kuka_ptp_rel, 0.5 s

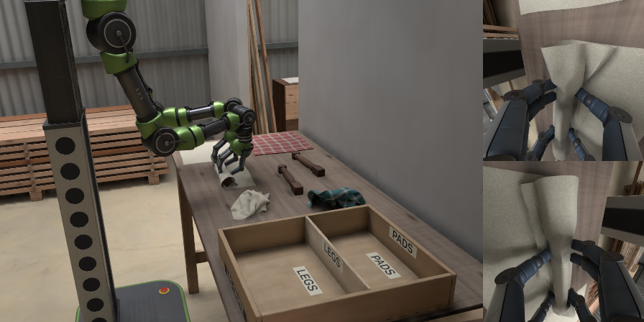R joints -19 12 87 5 -95 -160, 437 -45 37, -60 8 -79, -80 -6 60, 26, tips 0 -26 145, 12 18 147, -12 16 146. L joints -16 12 88 5 -95 -162, 442 68 36, -60 -9 -80, 80 -6 -60, 25, tips 0 26 145, 12 -17 147, -12 -17 147. Torso joints 704. Base. Camera 113 -1650 685, 22 91 -35, 97 -25 -4

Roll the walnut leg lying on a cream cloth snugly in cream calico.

R: PTP_REL {A1 0.57, A2 2.36, A3 -4.28, A4 1.33, A5 -1.64, A6 -0.55}
R: GRIP(10.1)
L: PTP_REL {A1 0.35, A2 2.27, A3 -3.96, A4 0.97, A5 -1.67, A6 -0.66}
L: GRIP(9.5)
